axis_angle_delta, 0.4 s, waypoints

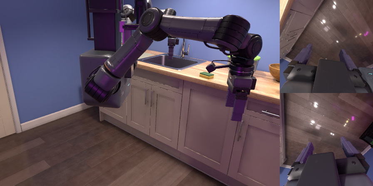R 540 -374 1121, 0 0 -100, 0 -100 0, 94. L 295 446 1116, 0 0 -100, 0 -100 0, 94. Base. Camera 354 -1073 1433, -16 92 -37, 98 18 2

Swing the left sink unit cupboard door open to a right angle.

right position: 0.0 -0.1 0.0; rotation: -0.40 -0.90 -0.19 0.1
left position: 3.2 0.4 -4.4; rotation: -0.16 -0.98 -0.13 11.4; gripper: 5.4
base: 0.0 0.0 0.0
